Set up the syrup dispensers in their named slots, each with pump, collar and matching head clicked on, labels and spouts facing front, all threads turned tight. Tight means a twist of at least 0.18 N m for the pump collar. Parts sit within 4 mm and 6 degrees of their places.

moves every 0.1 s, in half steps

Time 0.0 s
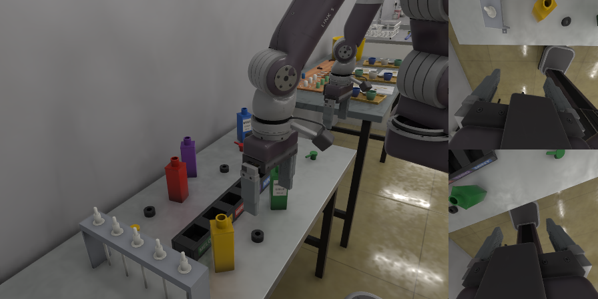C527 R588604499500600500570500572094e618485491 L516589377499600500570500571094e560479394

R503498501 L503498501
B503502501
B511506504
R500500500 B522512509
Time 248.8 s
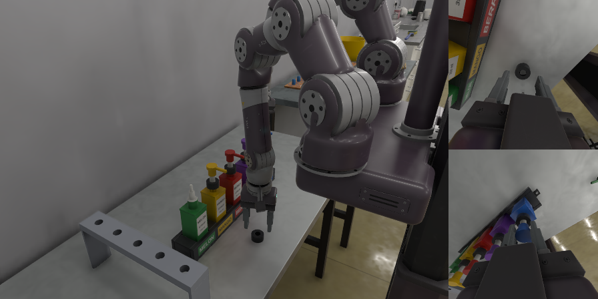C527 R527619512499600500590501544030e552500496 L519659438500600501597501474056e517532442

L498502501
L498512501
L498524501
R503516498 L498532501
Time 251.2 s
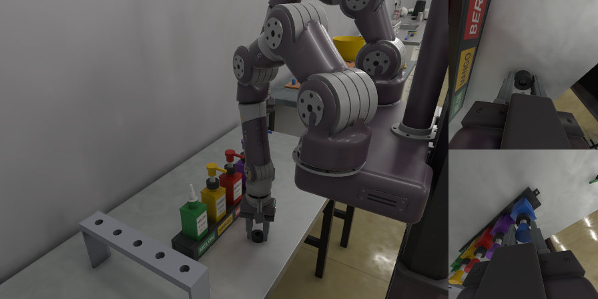C527 R527618512500600500590500544030e552499495 L519669438500600500597500474037e517541443

hold
R502502499500502500526
hold
hold
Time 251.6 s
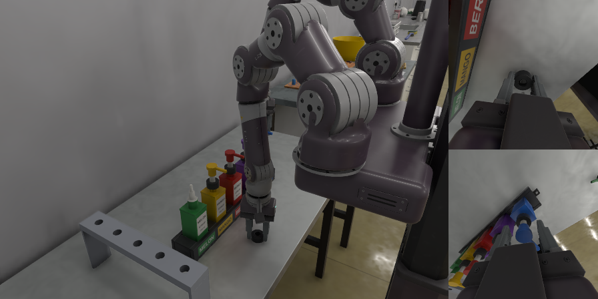C527 R527619512500600500590500544056e552500495 L519669438500600500597500474037e517541443

hold
R501496497
R501476497
R502454499
R507434503500508500500
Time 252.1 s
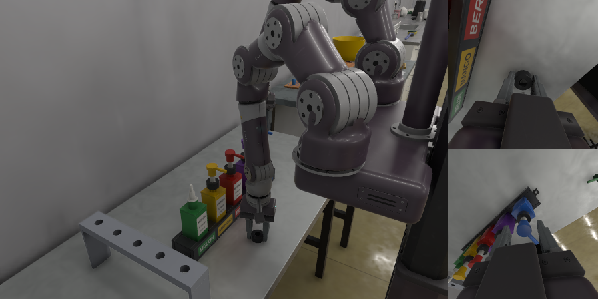C527 R527613512500600500590500543056e554496494 L519669438500600500597500474037e516541443

R513426505500516500500
R526438516500522500500
R540462526500526500500
R561490538499536498500
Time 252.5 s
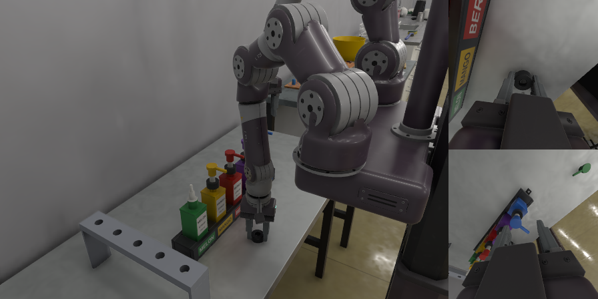C527 R534603516499600500596501527056e563488492 L519669438500600501597500474037e516541443

R575512548501544497500
R584534554502554499500
R590548557502564499500
R594556559502572499500
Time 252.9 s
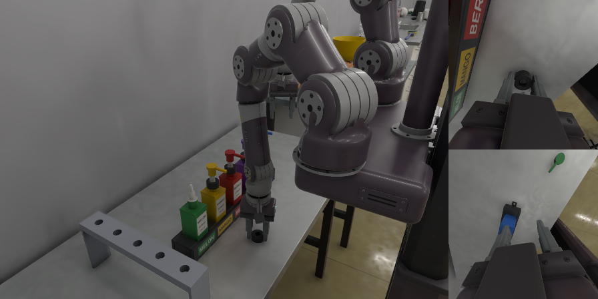C527 R551610528499600499599500485056e569490501 L519669438500600501597500474037e516541443

R592558560502574499500
R591558558502576499500
R593558557502576499500
R590562557502574499500
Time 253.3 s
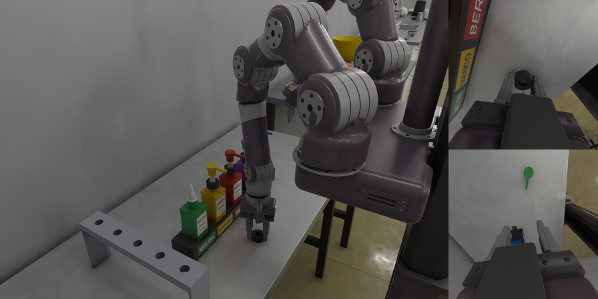C527 R570623541499600499577500436056e578500515 L519669438500600501597500474037e516541443

R589566555502572499500
R581572551503566498500
R571578543503560498500
R554584533502550499500
